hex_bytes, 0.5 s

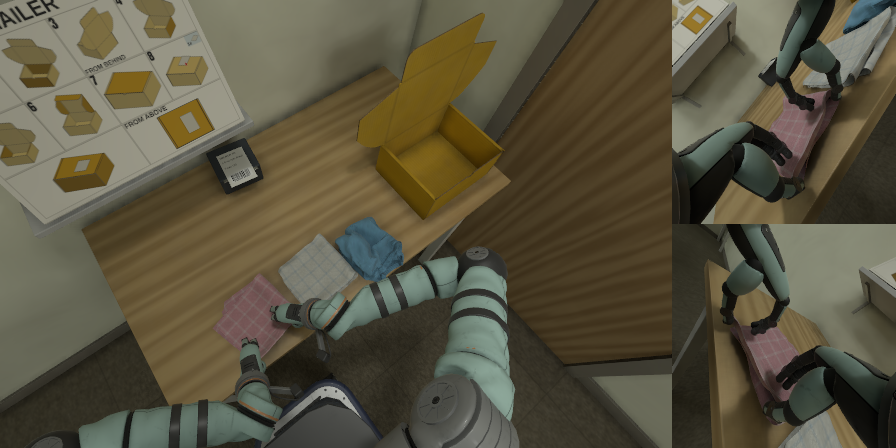R -89 865 144, -10 99 3, -96 -10 27, 27, tips 13 19 105, 18 59 105, 3 59 105. L -156 865 62, -5 99 9, 42 10 -90, 27, tips 13 -20 104, 18 -59 106, 3 -59 105. Base. Camera 897, 3 91 42, 100 -3 0

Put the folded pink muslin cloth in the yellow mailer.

7F78117648008008006457FF74B8068008AB8008018AC7FD7F77DB7697EA7FE7E86477FD8B88008017528057FA74F804800800800
